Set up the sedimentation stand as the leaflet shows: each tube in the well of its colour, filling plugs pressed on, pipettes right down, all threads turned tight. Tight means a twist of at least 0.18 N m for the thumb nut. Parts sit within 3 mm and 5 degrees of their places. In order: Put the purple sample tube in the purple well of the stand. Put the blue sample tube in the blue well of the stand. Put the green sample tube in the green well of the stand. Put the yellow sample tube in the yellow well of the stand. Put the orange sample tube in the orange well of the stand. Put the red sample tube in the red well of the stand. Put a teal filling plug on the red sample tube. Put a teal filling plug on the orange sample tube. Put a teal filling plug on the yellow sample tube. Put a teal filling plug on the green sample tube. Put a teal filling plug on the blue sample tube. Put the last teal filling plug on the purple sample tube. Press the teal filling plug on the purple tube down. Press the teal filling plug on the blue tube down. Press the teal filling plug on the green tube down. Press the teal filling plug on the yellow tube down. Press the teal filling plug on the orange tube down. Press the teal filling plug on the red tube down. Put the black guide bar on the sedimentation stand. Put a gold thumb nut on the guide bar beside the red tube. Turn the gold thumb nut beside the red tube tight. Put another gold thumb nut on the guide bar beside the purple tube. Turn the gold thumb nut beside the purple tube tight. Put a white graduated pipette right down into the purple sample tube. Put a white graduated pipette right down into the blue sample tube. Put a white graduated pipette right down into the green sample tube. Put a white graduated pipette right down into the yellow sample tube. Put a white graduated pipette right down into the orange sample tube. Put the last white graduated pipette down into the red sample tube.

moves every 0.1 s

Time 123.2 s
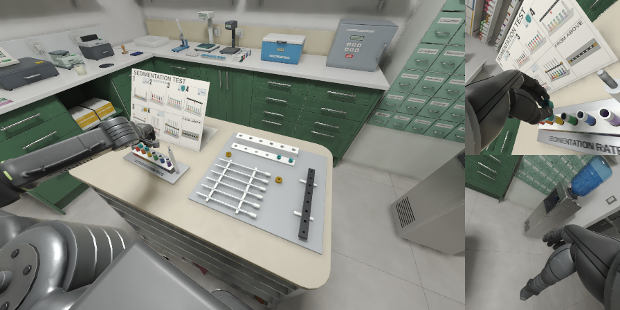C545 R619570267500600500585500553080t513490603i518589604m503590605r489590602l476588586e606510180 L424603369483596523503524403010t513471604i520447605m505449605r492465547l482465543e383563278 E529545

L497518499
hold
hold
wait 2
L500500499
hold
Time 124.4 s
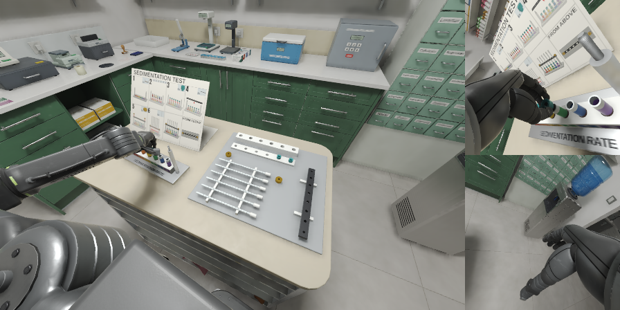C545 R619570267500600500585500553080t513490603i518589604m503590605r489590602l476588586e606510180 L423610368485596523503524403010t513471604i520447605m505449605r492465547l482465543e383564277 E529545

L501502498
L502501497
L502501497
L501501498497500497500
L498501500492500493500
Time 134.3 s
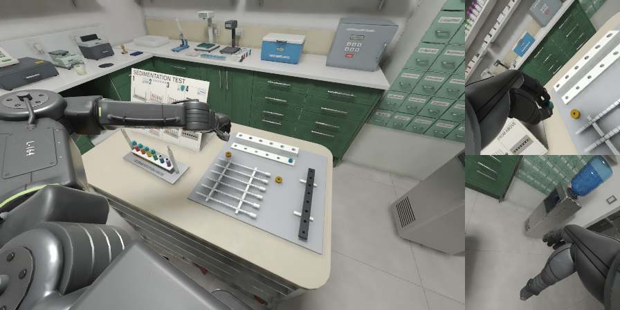C545 R619570267500600500585500553080t513490603i518589604m503590605r489590602l476588586e606510180 L490593370502597525459524412010t513471604i520448605m505450604r492465547l482465543e409545319 E529545

L429479491507482501500
L429480491507482501500
L428483491506482502500
L427487491505482503500
L426492491503483503500e473531450
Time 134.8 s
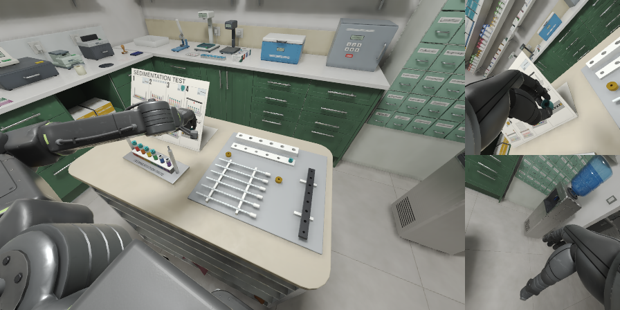C545 R619570267500600500585500553080t513490603i518589604m503590605r489590602l476588586e606510180 L462586368494594533481532407010t512471604i521449605m505450604r491464547l482465543e392555300 E529545

L426497491501484503500e477532449
L427505491498485503500e481531450
L431515492496487503500e485522453
L444531494494490503500e489511463
L459543496493493502500
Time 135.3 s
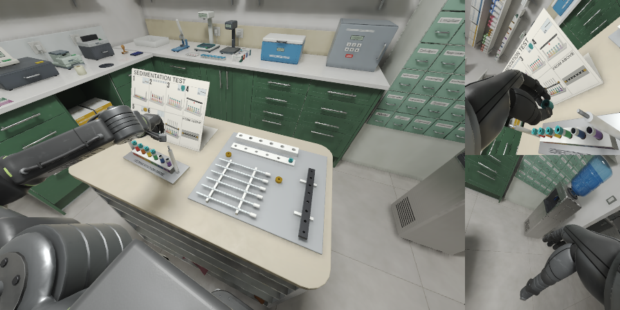C545 R619570267500600500585500553080t513490603i518589604m503590605r489590602l476588586e606510180 L435592365486595528496528404010t512471604i521449605m505450604r491464547l482465543e384565281 E529545

L477547497494496502500
L488544498495498501500
L496535498496500501500
L498526499t502492498m501503499
L500515498t502493498i498506498
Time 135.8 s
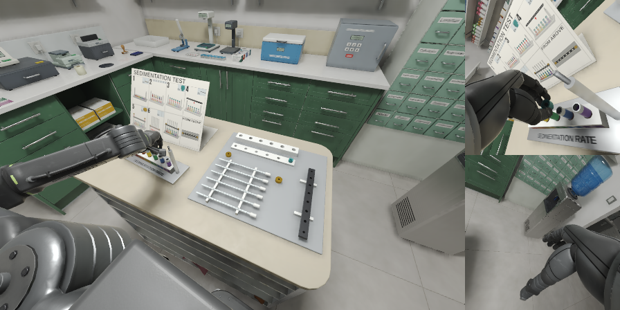C545 R619570267500600500585500553080t513490603i518589604m503590605r489590602l476588586e606510180 L431607364484596522498522402010t512472604i520449605m505450604r491464547l482465543e383564278 E529545

L500507499m500502500
hold
Li499505498
hold
hold
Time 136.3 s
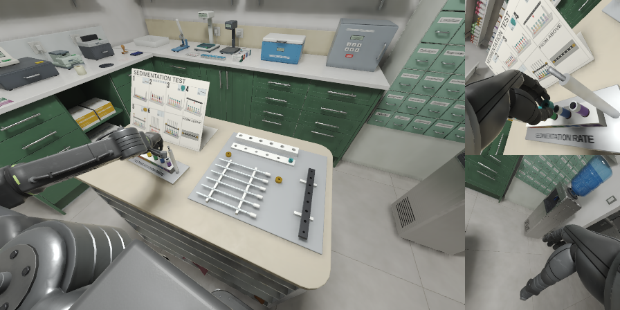C545 R619570267500600500585500553080t513490603i518589604m503590605r489590602l476588586e606510180 L431608364484596522498521402011t513472604i520448605m505449605r491464547l482465543e383564279 E529545

hold
hold
hold
L501499499
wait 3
L500503498503500501500
L500506497506500502500
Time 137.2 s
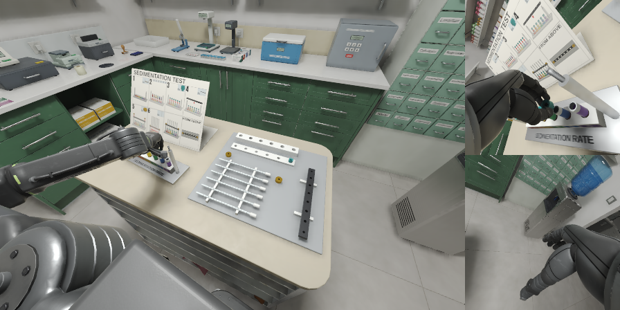C545 R619570267500600500585500553080t513490603i518589604m503590605r489590602l476588586e606510180 L431608364484596522498522402011t513472604i520448605m505449605r491464547l482465543e383564279 E529545

L500507497506500502500
L500506497
hold
L501502497
L501501497
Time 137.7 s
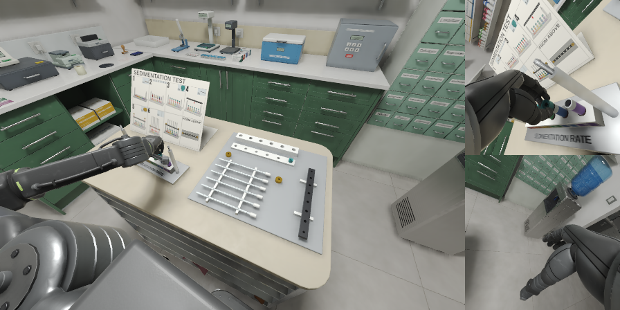C545 R619570267500600500585500553080t513490603i518589604m503590605r489590602l476588586e606510180 L431611364482595527497527404011t513472604i520448605m505449605r491464547l482465543e383564278 E529545

L501501497499500499500
L500501499495500496500e501504500
L498501502489500492500
L496501504485500489500t501493499m500503499
L496501505484500488500
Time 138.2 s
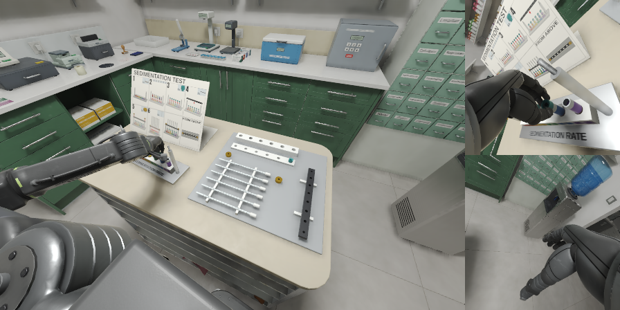C545 R619570267500600500585500553080t513490603i518589604m503590605r489590602l476588586e606510180 L431612364488598518499518402011t513472604i520448605m505450605r491464547l482465543e383565279 E529545

L497500504489500491500
Li499505499m500502499
Lt500494498i499504499m500501499r500500501
Lt500495498l501501501
Lt500497499i500503500m500501500r500500502l501501502
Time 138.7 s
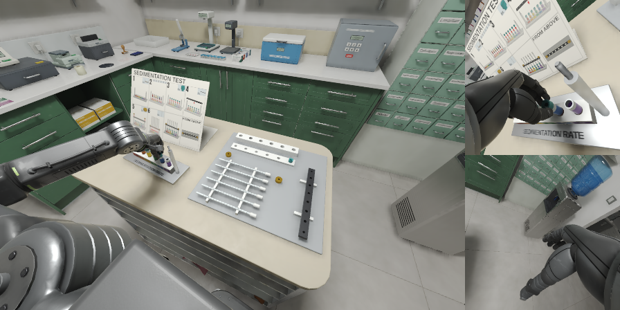C545 R619570267500600500585500553080t513490603i518589604m503590605r489590602l476588586e606510180 L431612365496600508500508400011t512472604i520448605m505449605r491464548l482465543e384564280 E529545

Li500503499
hold
Lt500499499i499501499m500500499r500500499l500500499
Lt500501500i499499500
Li500498500m500498500
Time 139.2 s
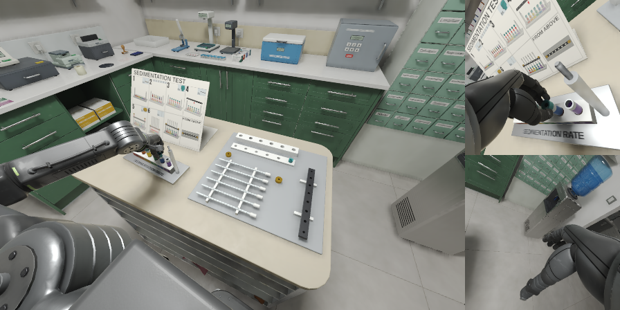C545 R619570267500600500585500553080t513490603i518589604m503590605r489590602l476588586e606510180 L431612365496600508500508400013t512474604i519448605m505449605r491465548l482466544e384564280 E529545

Lt500502500i500498500m500498500
Lt500502500i500497500m500497500
Lt500504500i500496500m500496500
Li500497500m500496500r500500502l500500501
Lt501503500r500500503l500501504
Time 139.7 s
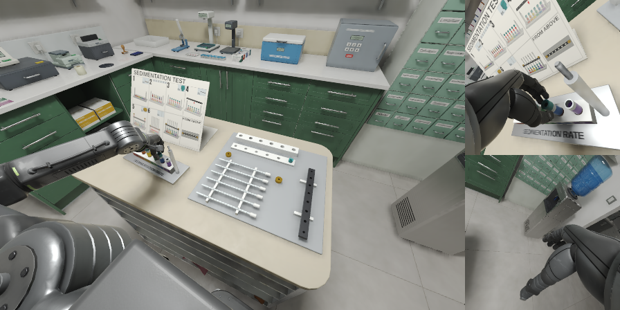C545 R619570267500600500585500553080t513490603i518589604m503590605r489590602l476588586e606510180 L431612365496600508500508400021t512478604i520443605m505444605r491465548l482466544e384564280 E529545

Lr500501503
Lr500502503
Lm500499501r500502503l500500502
L500498498r500500504
L500493498r500500502
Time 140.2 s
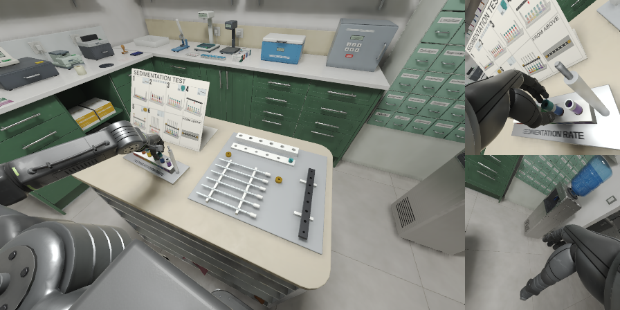C545 R619570267500600500585500553080t513490603i518589604m503590605r489590602l476588586e606510180 L431612365496600508500508400024t513479604i520443605m505442605r492467554l482467548e384564280 E529545

L500486498501500500500r500500501l501500501
L500475499502500500500r500500501
L500464499503500499500
L503453499504501500500l500500501
L510446498505502500500e501501504
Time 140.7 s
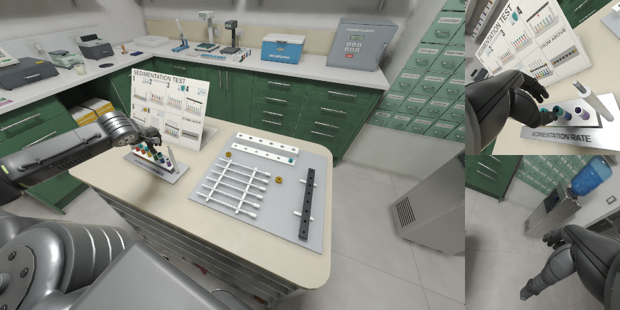C545 R619570267500600500585500553080t513490603i518589604m503590605r489590602l476588586e606510180 L431602365496599511500511401024t513479604i520443605m505442606r492466556l482467549e383564279 E529545

L526449499507504500500
L542458500507506499500
L556472501506508499500
L565483502505510499500
L569493502503512499500
